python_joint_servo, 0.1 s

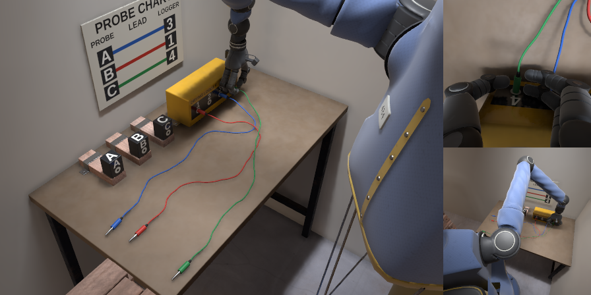R joints 105 20 121 106 52 4 86, 449 -772 50, 0 1 -100, 50 87 1, 25, tips 0 -24 159, 15 23 160, -15 23 160. Torso joints 779. Base. Camera 446 630 979, 3 -75 -66, -100 -5 1
arm.servo_j([1.826, 0.353, 2.120, 1.847, 0.902, 0.066, 1.509])
arm.gripper.move(0.025)
arm.move_thumb(0.000, -0.024, 0.159)
arm.move_index(0.015, 0.023, 0.160)
arm.move_middle(-0.015, 0.023, 0.160)
torso.move(0.779)
base.move(0.000, 0.000, 0.000)

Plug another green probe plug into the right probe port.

arm.servo_j([1.853, 0.340, 2.093, 1.882, 0.914, 0.074, 1.489])
